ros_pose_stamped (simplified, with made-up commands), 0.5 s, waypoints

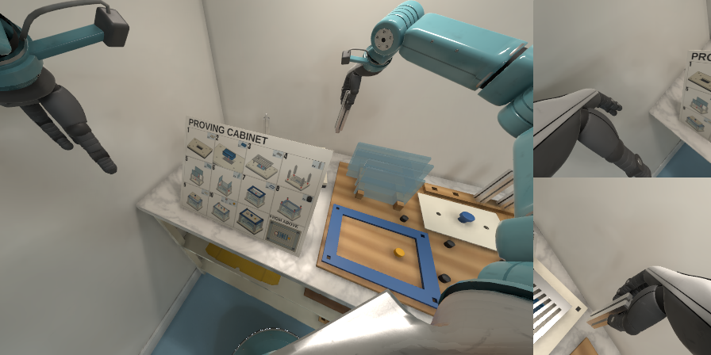R 594 -487 265, 0 0 -100, 88 -48 0, 19, tips 16 28 124, 24 62 125, 6 62 126. L 458 140 343, 0 0 -100, -82 -57 0, 96, tips 15 12 123, 21 -106 124, 4 -106 125. Base. Head -22 46. Camera 157 -30 508, 65 -26 -72, -37 -93 0
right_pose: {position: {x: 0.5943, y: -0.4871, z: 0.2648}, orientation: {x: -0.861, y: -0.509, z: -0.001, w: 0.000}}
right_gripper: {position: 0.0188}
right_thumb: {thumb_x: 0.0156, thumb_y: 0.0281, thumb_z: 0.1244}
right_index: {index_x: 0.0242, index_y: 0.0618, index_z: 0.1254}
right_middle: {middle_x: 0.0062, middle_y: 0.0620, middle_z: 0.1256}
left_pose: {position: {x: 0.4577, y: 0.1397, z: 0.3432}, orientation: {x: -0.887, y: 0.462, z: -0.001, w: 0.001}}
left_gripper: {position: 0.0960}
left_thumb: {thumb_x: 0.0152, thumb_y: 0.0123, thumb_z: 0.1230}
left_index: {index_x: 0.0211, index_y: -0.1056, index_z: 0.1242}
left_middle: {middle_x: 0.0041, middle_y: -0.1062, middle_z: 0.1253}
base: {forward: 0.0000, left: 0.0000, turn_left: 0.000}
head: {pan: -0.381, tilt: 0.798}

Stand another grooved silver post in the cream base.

right_pose: {position: {x: 0.6545, y: -0.4820, z: 0.1754}, orientation: {x: -0.877, y: -0.480, z: -0.011, w: -0.019}}
right_gripper: {position: 0.0042}
right_thumb: {thumb_x: 0.0167, thumb_y: 0.0426, thumb_z: 0.1208}
right_index: {index_x: 0.0231, index_y: 0.0547, index_z: 0.1233}
right_middle: {middle_x: 0.0058, middle_y: 0.0544, middle_z: 0.1226}
left_pose: {position: {x: 0.4578, y: 0.1400, z: 0.3431}, orientation: {x: -0.887, y: 0.462, z: -0.001, w: 0.001}}
left_thumb: {thumb_x: 0.0151, thumb_y: 0.0120, thumb_z: 0.1231}
left_index: {index_x: 0.0210, index_y: -0.1055, index_z: 0.1243}
base: {forward: 0.0002, left: 0.0002, turn_left: 0.000}
